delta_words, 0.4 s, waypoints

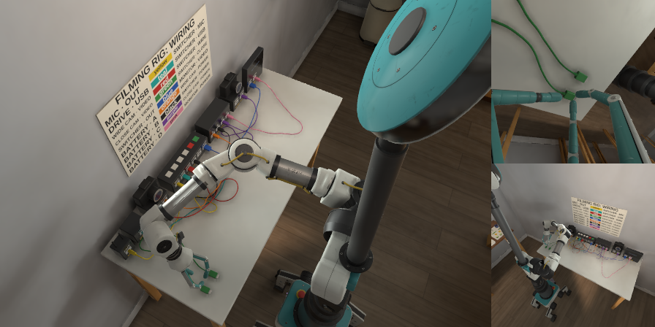R -149 1311 346, 34 93 -15, 85 -38 -37, 23, tips 0 -29 167, 11 6 199, -11 6 199. Base. Camera 1367, 0 85 53, 100 0 0

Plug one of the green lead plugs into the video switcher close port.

R right 7 down 36 away 42 cw 1 close 1t500500500i500500500m500500500 B500500500
